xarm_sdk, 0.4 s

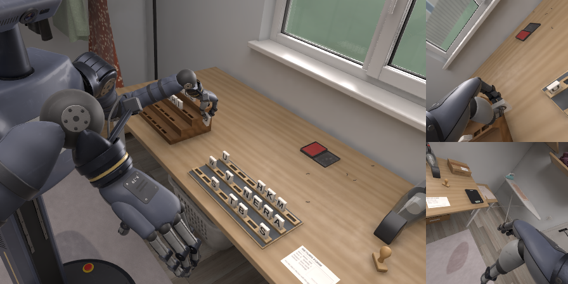R 513 -203 1225, 0 0 -100, 100 0 0, 96, tips 15 -12 123, 21 106 124, 4 106 125, -13 107 122, -28 104 102. L 270 644 930, -7 10 -99, -54 -84 -5, 7, tips 14 -36 124, 24 -57 125, 6 -58 125, -10 -42 56, -22 -42 51. Base. Camera 680 -490 1646, -26 78 -58, 93 36 8
right.set_servo_cartesian([512.8, -203.0, 1224.8, -179.9, -0.1, 89.9])
right.set_gripper_position(850)
right.move_thumb(14.9, -12.0, 123.1)
right.move_index(21.1, 105.7, 124.2)
right.move_middle(3.9, 106.3, 125.3)
right.move_ring(-12.5, 106.7, 121.6)
right.move_little(-28.2, 104.4, 102.2)
left.set_servo_cartesian([269.8, 644.1, 930.2, -177.4, 6.7, -32.2])
left.set_gripper_position(64)
left.move_thumb(14.5, -35.7, 124.1)
left.move_index(23.6, -57.3, 125.3)
left.move_middle(6.5, -58.5, 125.0)
left.move_ring(-10.0, -42.2, 55.9)
left.move_little(-22.1, -41.5, 50.8)
base.move(0.0, 0.0, 0.0)

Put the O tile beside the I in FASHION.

right.set_servo_cartesian([512.6, -203.0, 1225.0, -180.0, -0.1, 89.9])
left.set_servo_cartesian([185.0, 695.5, 934.7, -178.3, 9.8, -32.1])
left.set_gripper_position(0)
left.move_thumb(16.4, -48.8, 120.0)
left.move_index(22.7, -50.5, 123.4)
left.move_middle(5.9, -53.1, 122.0)
left.move_ring(-10.5, -41.6, 56.5)
left.move_little(-21.8, -41.5, 50.7)
base.move(-0.1, 0.1, 0.0)
